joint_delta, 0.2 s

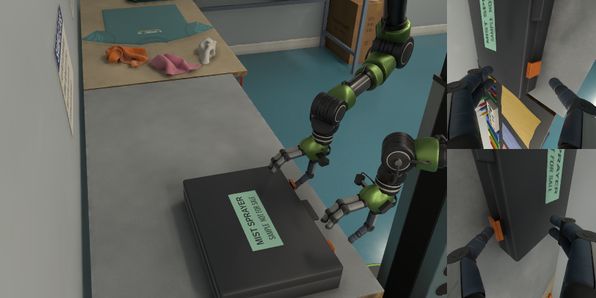R joints -34 -26 110 -2 -79 31, 359 -99 89, 71 4 -71, 70 4 71, 93, tips 0 -56 146, 12 54 147, -12 54 147. L joints -31 -37 119 -3 -78 35, 305 159 108, 71 4 -71, -71 -4 -71, 93, tips 0 56 145, 12 -54 147, -12 -54 147. Torso joints 782. Base. Camera 758 881 884, -18 -81 -56, -98 21 0

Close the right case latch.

R508505503500493492499t500501499i500500500m500500501 Lt500500500i500500500m500500500 B500500500
